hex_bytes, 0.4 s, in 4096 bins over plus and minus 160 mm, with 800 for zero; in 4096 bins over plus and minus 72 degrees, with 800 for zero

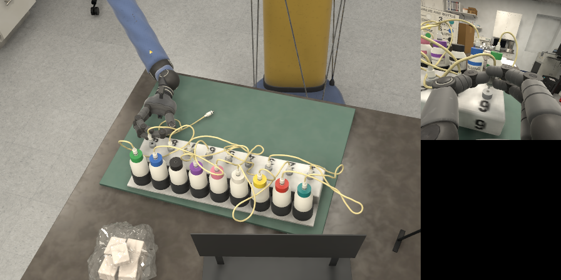R -314 1434 1228, -18 -2 -98, -98 -12 18, 0, tips 0 -12 160, 15 0 157, -15 14 162. Base. Camera 1548, -6 77 64, 100 8 0

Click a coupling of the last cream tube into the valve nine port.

7B77DB7EC80B7FE774FFF800800800800800800800800800800800800
